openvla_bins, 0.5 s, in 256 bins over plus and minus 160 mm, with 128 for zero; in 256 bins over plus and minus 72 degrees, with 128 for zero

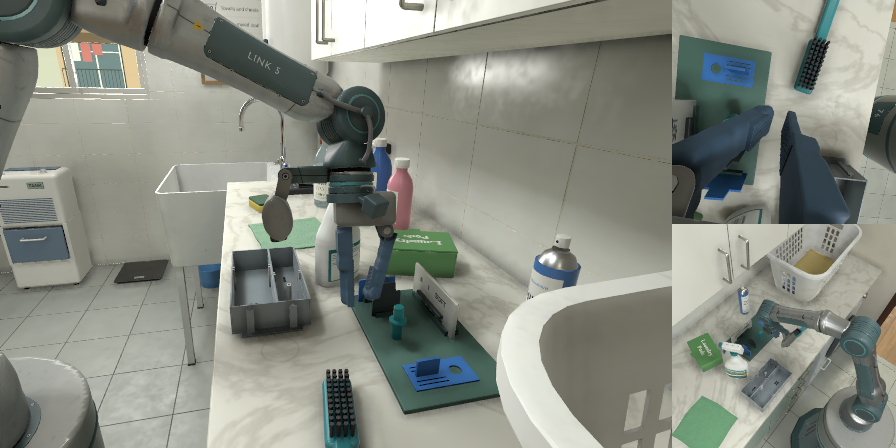R 25 103 549, 2 100 8, -99 3 -10, 15. Base. Camera 395, 2 -94 -35

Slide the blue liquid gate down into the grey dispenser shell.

145 109 168 118 50 92 43 128 128 128
